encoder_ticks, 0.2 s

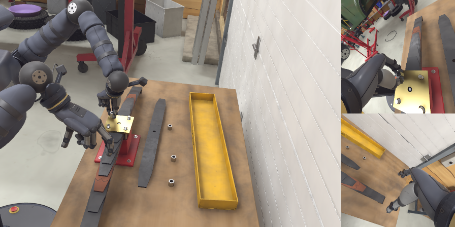R joints 108 62 -67 110 -96 99 -135, 492 -289 320, 0 0 -100, 100 0 0, 96, tips 15 -12 123, 23 106 124, 6 106 125, -10 40 66, -21 39 60. L joints 136 5 -142 94 139 -92 173, 454 146 147, 0 0 -100, 54 -84 0, 11, tips 16 -32 124, 24 -58 125, 6 -59 126, -10 -43 56, -22 -42 51. Torso joints 600. Base. Camera 730 -985 892, -4 85 -53, 99 10 8
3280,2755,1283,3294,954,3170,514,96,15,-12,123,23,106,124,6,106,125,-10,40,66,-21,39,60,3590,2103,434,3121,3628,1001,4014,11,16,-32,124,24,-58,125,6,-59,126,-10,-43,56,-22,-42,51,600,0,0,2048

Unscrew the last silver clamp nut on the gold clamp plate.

3280,2756,1283,3294,954,3169,513,96,15,-12,123,23,106,124,6,106,125,-10,40,67,-21,39,60,3590,2101,435,3121,3630,1001,4014,0,17,-50,118,21,-50,122,5,-47,120,-10,-43,55,-21,-41,51,600,0,0,2048
